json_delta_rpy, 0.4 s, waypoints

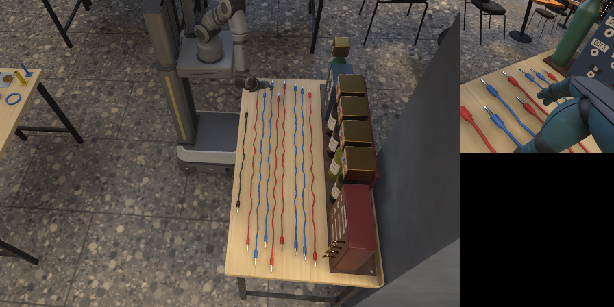R 325 -163 123, -12 36 -92, 96 26 -2, 81, tips 13 -10 103, 18 89 104, 3 90 105. Base. Camera 348 -1373 1476, -9 52 -85, 99 9 -5

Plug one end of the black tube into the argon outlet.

{"arm": {"position": {"x": -86.9, "y": -83.3, "z": -42.7}, "rotation": {"roll": -11.6, "pitch": -4.3, "yaw": -12.5}, "thumb": {"thumb_x": -0.1, "thumb_y": 0.1, "thumb_z": 0.0}, "index": {"index_x": 0.1, "index_y": -0.1, "index_z": 0.0}}}
